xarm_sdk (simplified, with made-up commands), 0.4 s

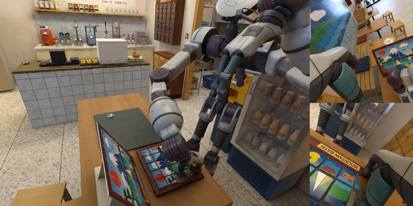R 596 212 15, 0 -1 -100, -95 31 0, 29, tips 24 24 134, 24 92 135, 9 55 85. L 648 304 505, 0 0 -100, -100 0 0, 119, tips 22 14 152, 30 -130 154, 6 -130 154. Base. Camera 1091 474 666, -60 -65 -47, -75 66 5
right.set_servo_cartesian([596.3, 212.4, 15.1, 179.9, -0.5, -107.9])
right.set_gripper_position(210)
right.move_thumb(24.2, 23.8, 133.9)
right.move_index(24.5, 92.1, 134.9)
right.move_middle(8.7, 55.1, 85.4)
left.set_servo_cartesian([647.6, 303.8, 505.4, 180.0, 0.2, -90.1])
left.set_gripper_position(850)
left.move_thumb(21.5, 13.7, 151.9)
left.move_index(29.9, -129.6, 153.6)
left.move_middle(5.8, -130.1, 154.5)
base.move(0.0, 0.0, 0.0)

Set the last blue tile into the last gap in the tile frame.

right.set_servo_cartesian([597.4, 198.6, 31.6, 179.9, -0.5, -107.9])
right.set_gripper_position(207)
right.move_thumb(24.2, 23.8, 132.9)
right.move_index(24.2, 92.4, 134.8)
right.move_middle(8.7, 53.9, 92.3)
left.set_servo_cartesian([647.9, 304.2, 505.0, 180.0, 0.2, -90.1])
base.move(0.1, 0.0, 0.0)
